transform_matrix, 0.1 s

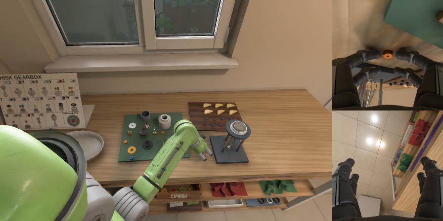R 474 -426 185, 0 0 -100, 64 77 0, 126, tips 18 -74 147, 18 74 147, -18 74 147, -18 -74 147. L 552 71 10, 41 -27 -87, 56 83 0, 26, tips 19 21 131, 18 -21 130, -18 -21 130, -18 21 130. Base. Head 28 46. Camera 105 37 708, 61 33 -72, 47 -88 0
right matrix: -0.768 0.641 0.001 0.474 0.641 0.768 0.000 -0.426 -0.001 0.000 -1.000 0.185; gripper: 0.126; thumb: 0.018 -0.074 0.147; index: 0.018 0.074 0.147; middle: -0.018 0.074 0.147; ring: -0.018 -0.074 0.147
left matrix: -0.724 0.557 0.407 0.552 0.485 0.831 -0.274 0.071 -0.491 -0.002 -0.871 0.010; gripper: 0.026; thumb: 0.019 0.021 0.131; index: 0.018 -0.021 0.130; middle: -0.018 -0.021 0.130; ring: -0.018 0.021 0.130
base: 0.000 0.000 0.000
head: 0.489 0.799

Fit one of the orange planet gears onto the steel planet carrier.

right matrix: -0.768 0.641 0.000 0.473 0.641 0.768 0.000 -0.426 0.000 0.000 -1.000 0.185
left matrix: -0.739 0.557 0.380 0.552 0.494 0.831 -0.257 0.070 -0.459 -0.002 -0.889 0.009; ring: -0.018 0.021 0.131
